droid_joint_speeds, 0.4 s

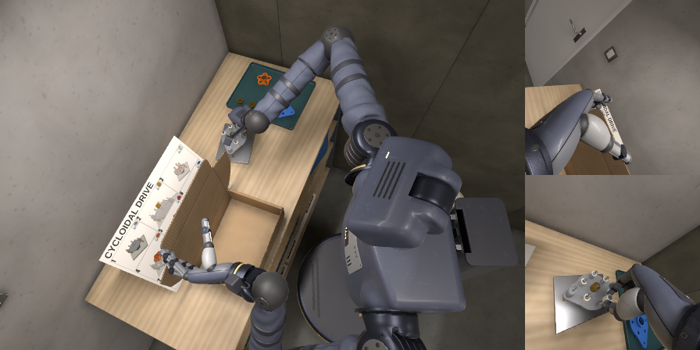R joints 98 82 -122 121 35 -75 105, 448 -463 119, 4 -7 -100, 63 -77 8, 3, tips 16 34 124, 17 58 126, 7 45 63, -10 43 56, -22 42 51. L joints 46 11 -35 140 8 -96 132, 491 7 448, 54 -84 -5, -80 -53 27, 96, tips 15 12 123, 21 -106 124, 4 -106 125, -13 -107 122, -28 -104 102. Torso joints 744. Base. Camera 232 179 1198, 11 -39 -91, -99 -3 -11

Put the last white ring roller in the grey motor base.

[-0.05, -0.03, -0.02, -0.02, -0.05, 0.03, 0.06, 1.00, 0.000, 0.000, 0.000, 0.000, 0.000, 0.000, 0.000, 0.000, 0.000, 0.000, 0.000, 0.000, 0.000, 0.000, 0.000, 0.00, 0.00, 0.00, 0.00, 0.00, 0.00, 0.00, 0.00, 0.000, 0.000, 0.000, 0.000, 0.000, 0.000, 0.000, 0.000, 0.000, 0.000, 0.000, 0.000, 0.000, 0.000, 0.000, 0.000, 0.000, 0.000, 0.000]
